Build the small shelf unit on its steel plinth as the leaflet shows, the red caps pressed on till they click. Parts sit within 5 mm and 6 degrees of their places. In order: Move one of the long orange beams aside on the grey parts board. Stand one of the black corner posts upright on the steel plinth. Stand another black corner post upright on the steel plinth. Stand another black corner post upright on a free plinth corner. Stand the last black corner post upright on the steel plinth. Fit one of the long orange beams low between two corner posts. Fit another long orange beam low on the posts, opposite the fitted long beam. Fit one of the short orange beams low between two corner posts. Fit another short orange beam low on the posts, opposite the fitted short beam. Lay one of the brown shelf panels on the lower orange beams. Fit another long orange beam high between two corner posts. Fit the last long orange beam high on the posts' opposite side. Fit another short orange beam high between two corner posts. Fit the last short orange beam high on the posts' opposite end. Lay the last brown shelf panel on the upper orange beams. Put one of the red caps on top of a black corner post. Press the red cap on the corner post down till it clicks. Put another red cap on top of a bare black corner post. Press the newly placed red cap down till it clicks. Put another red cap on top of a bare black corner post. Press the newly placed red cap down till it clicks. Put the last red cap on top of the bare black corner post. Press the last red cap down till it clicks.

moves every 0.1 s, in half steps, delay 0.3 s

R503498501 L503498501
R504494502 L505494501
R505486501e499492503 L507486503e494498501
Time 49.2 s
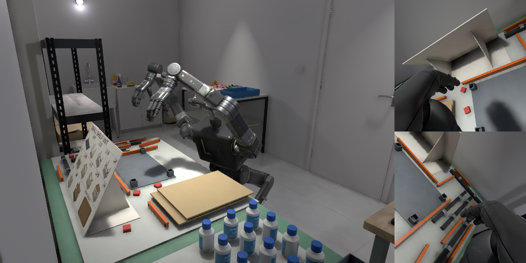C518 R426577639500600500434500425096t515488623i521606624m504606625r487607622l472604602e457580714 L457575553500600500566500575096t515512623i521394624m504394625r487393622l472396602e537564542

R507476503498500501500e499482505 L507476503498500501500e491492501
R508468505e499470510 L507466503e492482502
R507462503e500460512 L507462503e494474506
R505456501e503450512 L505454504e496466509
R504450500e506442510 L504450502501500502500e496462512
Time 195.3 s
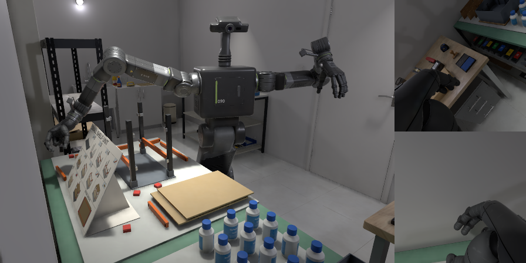C518 R352602519525572436403513478039t515520625i524573625m506574625r491540566l479539560e416512539 L646546539500600500476500597096t515512623i521394624m504394625r487393622l472396602e672538622

R479546543544468518500
R482540539543468516500
R481534535542468515500
R483530529540466513500
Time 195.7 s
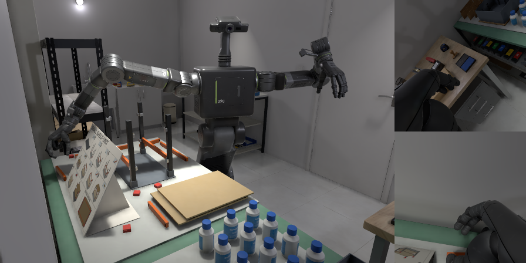C518 R348614530524591466408510461039t515520625i524573625m506574625r491540566l479539560e413519539 L646546539500600500476500597096t515512623i521394624m504394625r487393622l472396602e672538622

R485528525538466512500
R488528523532470511500
R492518514520482506500
hold
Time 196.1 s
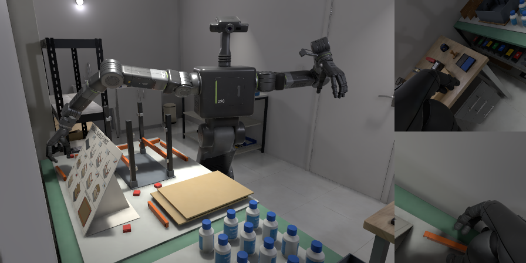C518 R343622539519598499419515444039t515520625i524573625m506574625r491540566l479539560e412525539 L646546539500600500476500597096t515512623i521394624m504394625r487393622l472396602e672538622

hold
hold
hold
hold
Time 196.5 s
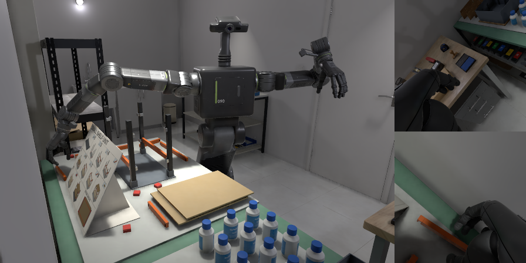C518 R341626542515598512424519437039t515520625i524573625m506574625r491540566l479539560e411528540 L646546539500600500476500597096t515512623i521394624m504394625r487393622l472396602e672538622

R503496498
R504496500
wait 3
R489534490500498500500t500508500i500495500m500495500
R478568483
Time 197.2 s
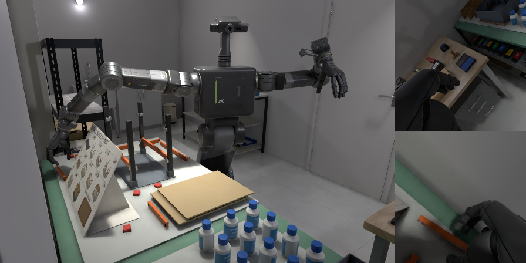C518 R342625542515598512424519438039t515520625i524573625m506574625r491540566l479539560e411527539 L646546539500600500476500597096t515512623i521394624m504394625r487393622l472396602e672538622

R481572488501500502500t500508500i500495500m500495500
R491550493t500506500i500495500m500495500
R501528497t500505500i500495500m500495500
R503516498t500505500i500495500m500495500
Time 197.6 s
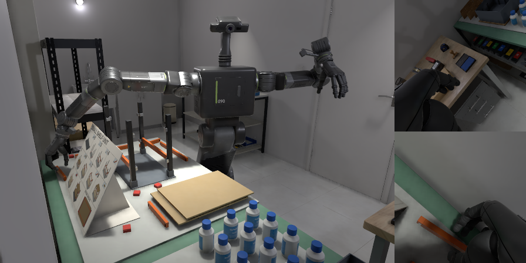C518 R339634540515598512425520437028t515526625i524569625m506569626r491540566l479539560e409533543 L646546539500600500477500597096t515512623i521394624m504394625r487393622l472396602e672538622

Rt500506500i500495500m500495500
Rt500506500i500495500m500495500
Rt500506500i500495500m500494500
Rt500506500i500495500m500494500
